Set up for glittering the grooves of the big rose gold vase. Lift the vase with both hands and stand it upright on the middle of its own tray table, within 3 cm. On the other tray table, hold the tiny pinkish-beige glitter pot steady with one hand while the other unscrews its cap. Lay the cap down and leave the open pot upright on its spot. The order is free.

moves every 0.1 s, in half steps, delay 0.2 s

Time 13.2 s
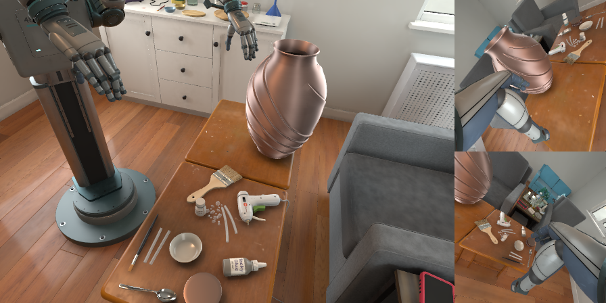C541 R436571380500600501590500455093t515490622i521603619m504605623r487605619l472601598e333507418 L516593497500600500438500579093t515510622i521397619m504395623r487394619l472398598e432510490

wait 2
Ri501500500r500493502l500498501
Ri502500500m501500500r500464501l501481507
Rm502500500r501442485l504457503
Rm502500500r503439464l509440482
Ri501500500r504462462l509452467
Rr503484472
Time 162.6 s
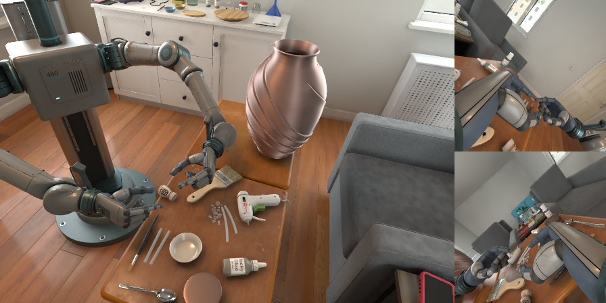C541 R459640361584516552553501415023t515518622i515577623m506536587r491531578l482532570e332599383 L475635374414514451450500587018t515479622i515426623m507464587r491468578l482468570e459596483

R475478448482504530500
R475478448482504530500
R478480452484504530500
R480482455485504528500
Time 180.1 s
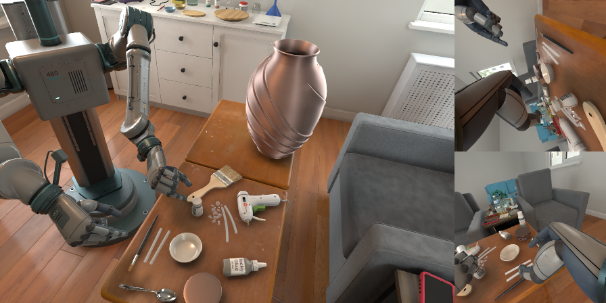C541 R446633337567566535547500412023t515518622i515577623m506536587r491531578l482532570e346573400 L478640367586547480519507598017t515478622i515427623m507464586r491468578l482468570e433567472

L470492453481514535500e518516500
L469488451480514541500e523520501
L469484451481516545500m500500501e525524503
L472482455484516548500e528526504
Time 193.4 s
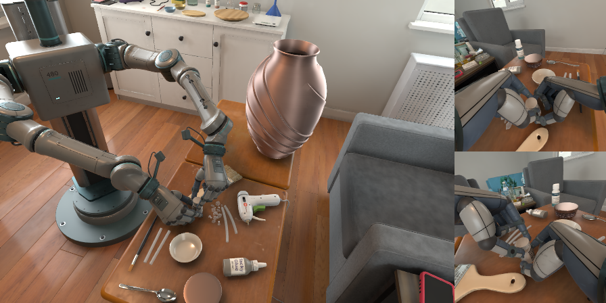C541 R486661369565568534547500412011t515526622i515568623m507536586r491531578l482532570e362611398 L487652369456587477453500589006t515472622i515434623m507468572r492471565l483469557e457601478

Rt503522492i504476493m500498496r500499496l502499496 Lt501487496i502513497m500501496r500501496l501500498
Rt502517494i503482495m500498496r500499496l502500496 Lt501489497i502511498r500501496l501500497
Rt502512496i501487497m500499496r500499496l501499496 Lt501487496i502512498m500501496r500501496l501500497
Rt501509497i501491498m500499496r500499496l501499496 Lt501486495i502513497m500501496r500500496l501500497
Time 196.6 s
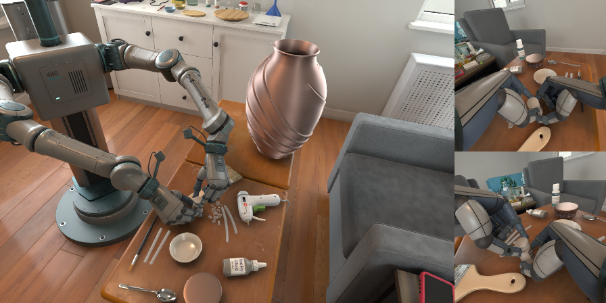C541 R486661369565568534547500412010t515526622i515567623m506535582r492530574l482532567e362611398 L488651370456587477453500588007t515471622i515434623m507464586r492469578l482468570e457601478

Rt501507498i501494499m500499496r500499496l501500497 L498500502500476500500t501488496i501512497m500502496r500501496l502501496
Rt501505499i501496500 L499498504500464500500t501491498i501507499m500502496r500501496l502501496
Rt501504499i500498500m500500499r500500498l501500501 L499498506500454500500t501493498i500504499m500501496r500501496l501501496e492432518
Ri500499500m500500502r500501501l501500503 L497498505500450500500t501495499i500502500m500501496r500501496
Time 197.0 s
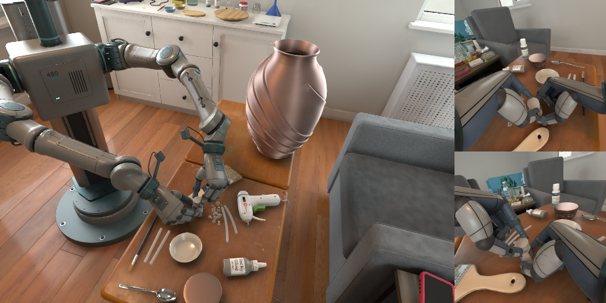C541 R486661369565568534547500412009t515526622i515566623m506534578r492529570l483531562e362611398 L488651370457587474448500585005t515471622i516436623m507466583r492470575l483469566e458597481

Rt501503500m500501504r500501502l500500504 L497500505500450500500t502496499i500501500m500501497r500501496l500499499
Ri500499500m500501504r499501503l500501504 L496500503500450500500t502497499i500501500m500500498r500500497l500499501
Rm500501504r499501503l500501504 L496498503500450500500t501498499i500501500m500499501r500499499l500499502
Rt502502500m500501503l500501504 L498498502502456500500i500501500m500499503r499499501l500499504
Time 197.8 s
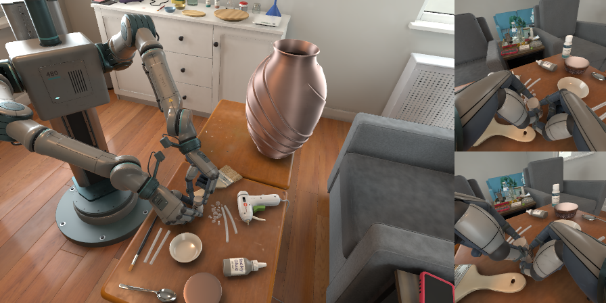C541 R486661369565568534547500412011t515525622i515567623m506535582r491531574l482531566e362610398 L488651371483587453405500532007t515472622i515434623m507466580r491470572l483469564e434571469

Lt501494499i500504499l501500499
Rt500501500i500499500r500501500 Lt502491498i501509499m500500498r500500496
Rr500501500 Lt502485495i502515497m500501496r500501496l501500497
Rt500499500i500501500r500500499l500500499 Lt502483494i503519496m500501496r500501496l501500496
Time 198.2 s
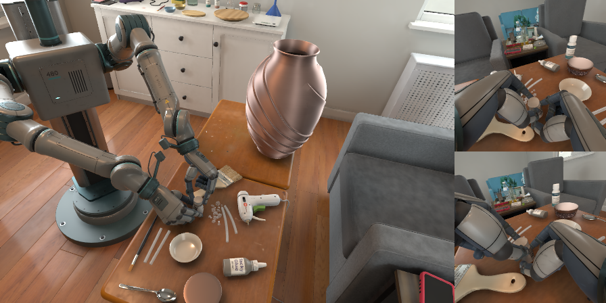C541 R486661369565568534547500412011t516525622i515568623m506536584r492530575l482531568e362610398 L488651370485586452404500530006t515471622i515434622m507466580r492470573l483469565e432571467

Rt500497500i500503500r500499500l500500499 Lt502486496i502514497m500501496r500501496
Rt500497500i500503500 Lt501490497i501510498m500501496r500501496l501500497
Ri500504500l500500501 Lt501493498i501506499m500501496r500500496l501500497
Rt500501500i500502500m500500501r500501501l500501502 L500500500500502500500t500494498i500503499l501500499
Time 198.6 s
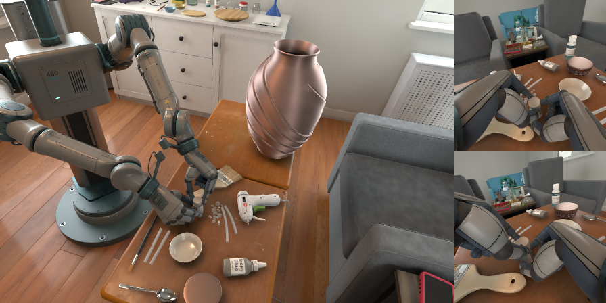C541 R486661369565568534547500412012t515525622i515569623m506536584r492531575l482531567e362610398 L488651370485586452405500530004t516470622i515436623m507467577r492471569l483469561e432571467

Rt500501500m500500502r500501502l501501503 L500500500500512500500t500495499i500502500m500500501r500499499l500500502
L502500500500524500500m500499503r499499501l500500504
Rm500501502 L506500499500536500500m500499504r499499502l500500504
L506500499500546500500t501495499m500499503l500500504
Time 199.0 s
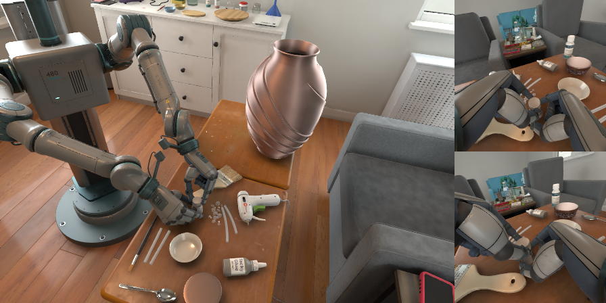C541 R486661369565568534547500412016t515523622i515572623m506536584r492531576l481532568e362610398 L487651370484587452405500531005t516471622i515435623m507468573r492471566l483469558e434571469

Rl500500501 L508498498500550500500t501496499i500502500m500499503r500500502
L508498498500550500500t501497499i500501500m500499503r500500502l501500503
L506498499498552500500m500499504r500500502l501499504
L504500497498550500500t500498499r500499502
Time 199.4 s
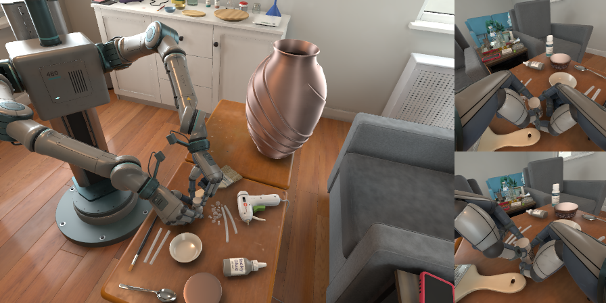C541 R486661369565568534547500412016t515523622i515572623m506537587r492531578l482532570e362610398 L488651370472587459418500557006t515471622i515435623m507467577r492470569l482469562e452582480

L502502498498542500500i500501500m500499503r500499502l500499503
Rt500504500i500496500 L497500495498530500500l500500503
Rt500512497i501487498m500499499r500500498l500500499 L497498496500518500500m500499502r500500501l500500503
Rt502529490i504470492m500498496r500499496l501500497 Lt500499500m500500502
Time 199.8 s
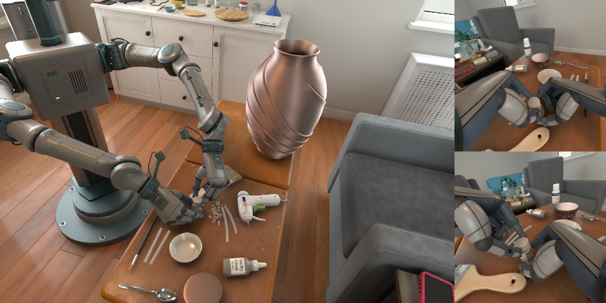C541 R486661369565568534547500412016t515523622i515572623m506537587r492531578l482532570e362610398 L488651370458587474447500585007t516472622i515434623m507465581r492469574l483469565e459599481

Rt503532486i505467488l502499496 Lr500500501
Rt503527489i504474492m500498496r500499496l502500496
Rt504527489m500498496r500499496l502500496
Rt503525490i503476492m500498496r500499496l501499496
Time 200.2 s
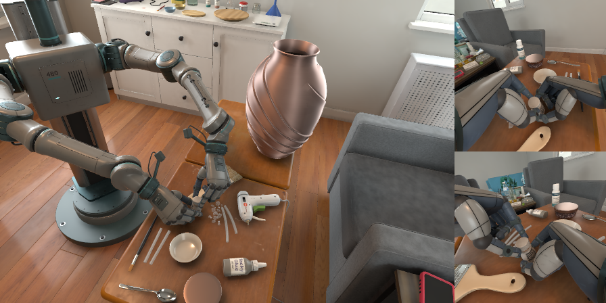C541 R486661369565568534547500412007t515528621i516565622m506535584r492531575l482531567e362610398 L488651370456587477454500589007t515472622i515434623m507465584r492469575l482469568e458602479

Rt503520493i503482495m500499496r500499496l501499496
Rt502514495i502488497m500499496r500499496l500499496 Ll500499501
Rt501510497i501492499m500499496r500499496 Lm500500501
Rt501507498i501495499m500499496r500499496l500500497
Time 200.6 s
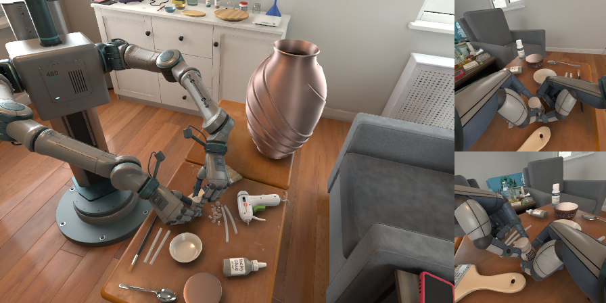C541 R486661369565568534547500412006t515528622i515565622m507533579r492529571l484530561e362610398 L488651370456587477454500589007t515472622i515434623m507465584r492469576l482469568e458602479

Rt501505499i501496499l500500499
Rt500502500i500498500m500500501r500500501l500500501
Rt500499500i500501500m500501503r500501502
Rt500497500i500502500
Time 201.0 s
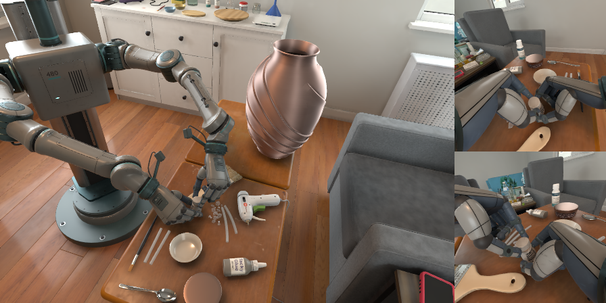C541 R486661369565568534547500412007t515527622i516567623m507532575r492528567l483530558e362610398 L488651370456587477453500589007t515472622i515434623m507465585r492469576l482468568e458602479

Ri500502500
hold
Rt500498500m500500502r500500502l500500502
Ri500501500m500501504r500501503l500500504
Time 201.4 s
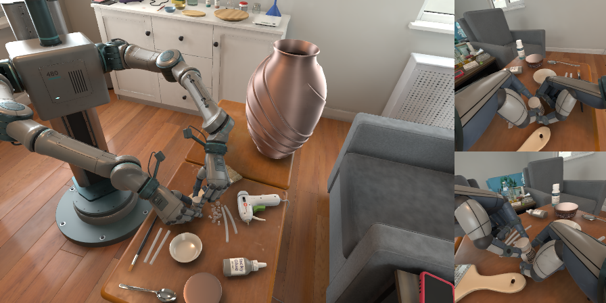C541 R486661369565568534547500412012t515524622i515569623m507533577r492529569l483530560e362610398 L488651370456587477453500589007t515472622i515434623m507465585r492469576l482468568e458602479

Ri500502500m500501505r499501506l499501508
Rm500501505r499502506 Lt500498500
Ri499502500m500501503r499501503l500501504
Rm499502504r500501502l500501502
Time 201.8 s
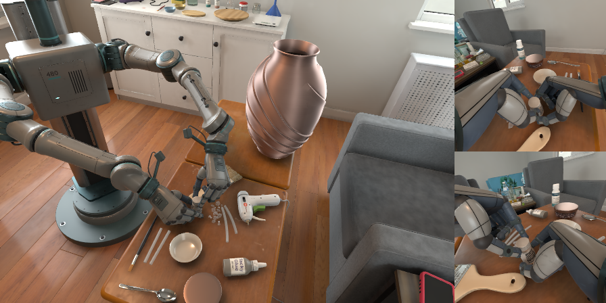C541 R486661369565568534547500412014t515523622i515571623m507534582r492530574l482530565e362610398 L488651370456587477453500589007t515472622i515434623m507465585r492469576l482468568e458602479

Ri500501500l500501502
Rr500500501l500501502
Rm500501501l500501502
Rl500501502
hold
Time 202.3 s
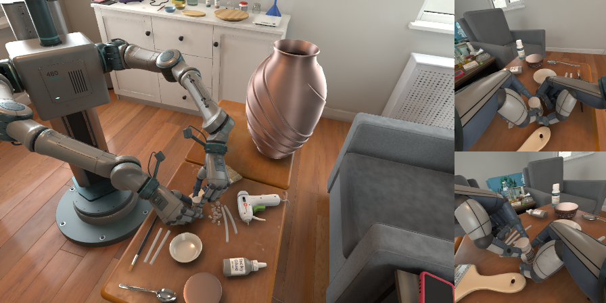C541 R486661369565568534547500412016t515523622i515572623m506536586r491531578l482532569e362610398 L488651370456587477453500589007t515472622i515434623m507465585r492469576l482468568e458602479

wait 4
R495500495 L497502496
R490500492 L494502493i500501500
R491500494 L494502493t500499500i500501500
Lt500501500i500499500
Lt500503500i500497500
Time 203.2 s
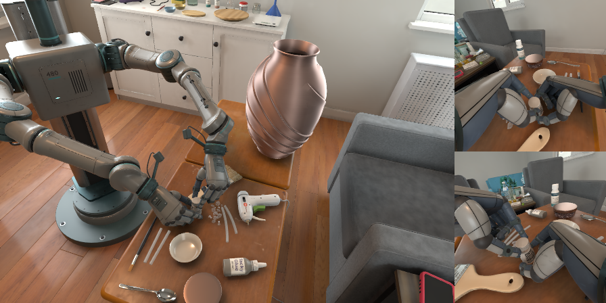C541 R485661368565568534547500412017t515523622i515572623m506536587r491531578l482532570e361610397 L487651369456587477454500589007t515472622i515434623m507465585r492469576l482468568e457602478

Lt500506500i500494500
Lt500505500
Lt500502499i500497500m500499501r500500501l500500501
Ll500500502
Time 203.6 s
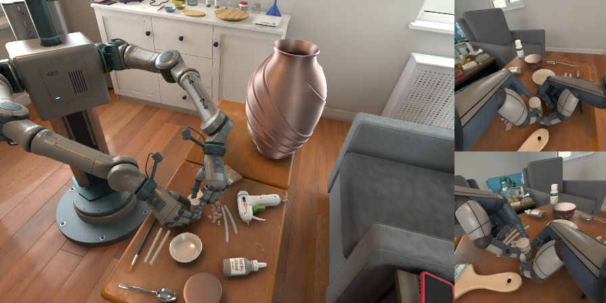C541 R484661368565568534547500412017t515523622i515572623m506536587r491531578l482532570e360610397 L487651369456587477453500589011t515475623i515431623m507465585r492469576l482468568e457602478

Lm499499502r500500501
L497500496
L494500493
L495500495r499500500
hold
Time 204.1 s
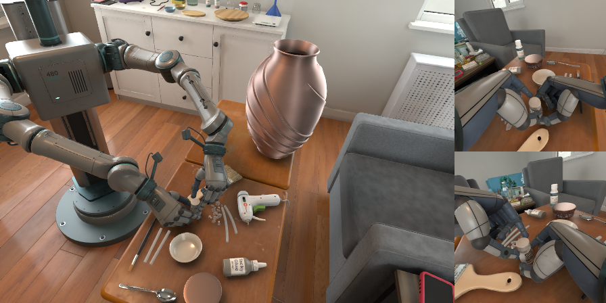C541 R484661368565568534547500412017t515523622i515572623m506536587r491531578l482532570e360610397 L487651369456587477453500589015t515477622i515428623m506464586r492469577l482468570e457602477

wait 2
Ll501499501
hold
R502498502e500508498 L500502502
Rt500503499i500493499 L501502504t500496500i500503500
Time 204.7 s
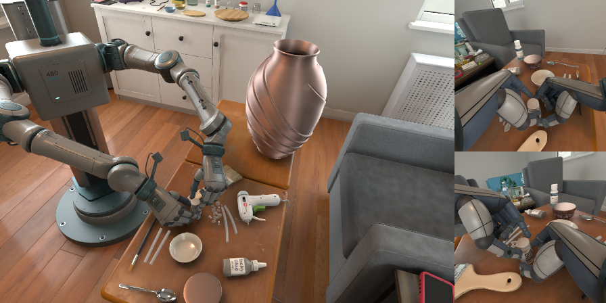C541 R484661368565568534547500412017t515523622i515572623m506536587r491531578l482532570e360610397 L486651368456587477453500589015t515477622i515428623m506464587r491469578l481468570e457602477

Rt501513497i501483497m500499497r500499497l501500499
Rt500504499i500493499m500500499r500500499l500500501 Li500503500
Rt502517495i503481496m500499498r500499497l501500499 Lt500497501i500503500
Rt504532487i506466488m500498496r500499496l501499496 Lt500496499i500504499l501500500
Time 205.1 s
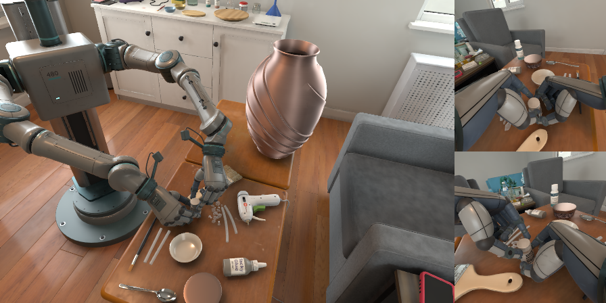C541 R485660368565568534547500412011t515525621i515566623m506536585r491531577l482532569e360611397 L486652368456587477453500588011t515474622i515430623m506464587r491469578l482468571e457602478

Rt505539481i508458481l502499496 Lt502480493i503520495m500501497r500501497l501500498
Rt504533486i506465486m501498496r500499496l502499496 Lt504467484i506534487m501502496r501501496l502501496
Rt503525491i505473491m501499496r500499496l502500496 Lt505462480i507539483m501502496r501501496
Rt501516495i502482495m500499496r500499496l501499496 Lt506461478i508541480m500502496r500501496l502501496
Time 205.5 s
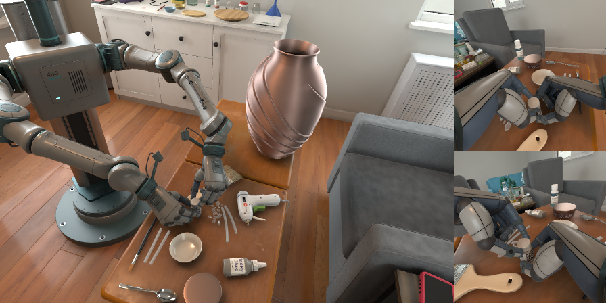C541 R485660368565568534547500412008t515526621i516565623m506534582r491530575l483531566e360611397 L486652368456587477453500589006t516471621i516435622m506464586r491469578l482468570e457602478

Rt501511497i502488497m500499496r500499496l501499496 Lt506462479i508539481m500502496r500501496l501501496
Rt501507498i502491498m500499496r500499496l500499496 L500500500500492500500t505467483i507534486m500502496r500501496l501501496
Rt501505499i501493499m500499496r500499496 L498500502500482500500t504474488i505527490m500501496r500501496l501500496
Rt501506499i501492499m500499496r500500496l500501499 L499498504500470500500t502481493i503519495m500501496r500501496l501500496
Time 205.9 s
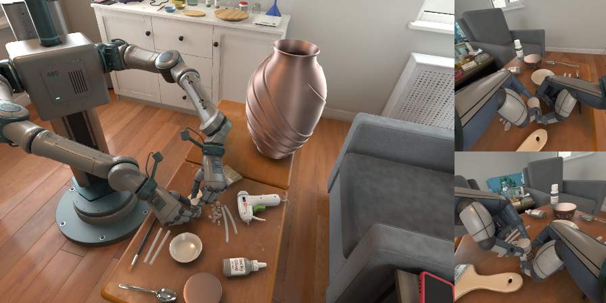C541 R485660368565568534547500412008t515526621i515566623m507533578r492529571l484530561e360611397 L486652368456587477454500589003t515469621i516436622m506467581r492470573l483469564e457602478

Rt501513497i502485497m500500497 L499498504500458500500t502487496i502513497m500501496r500501496
Rt501516495i502482495r500500497 L499500504500452500500t501492497i501509498m500501496r500501496l501500497
Rt501511497i502487497m500500498r500500497l500501500 L499500504500450500500t501494498i501506499m500501496r500500496
Rt501507498i501492498m500500498r500500497l500500499 L499500504500448500500t501501500i500498500m500500497l500499499
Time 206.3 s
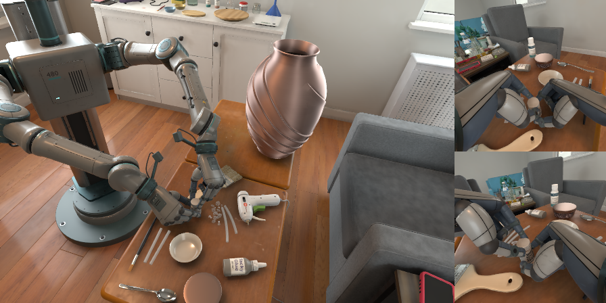C541 R485660368565568534547500412008t515526621i516566623m507532573r492528567l483531558e360611397 L486652369462587468436500577003t515470621i515435623m507468576r492472568l483470560e458593482

Rt501509498i501489498l501500500 L496498503500448500500t502496499i501503499m500499501r499499500l500499504
Rt502516495i502482496r500501498l501500501 L498498500502452500500t502488497i501512498m500498503r499499501
Rt503525490i505472491 L498500500502462500500t503478492i503522494m500499502
Rt502522492i504475492l500500501 L496502499500476500500t505466483i506534486m500499500r500499498l501500501
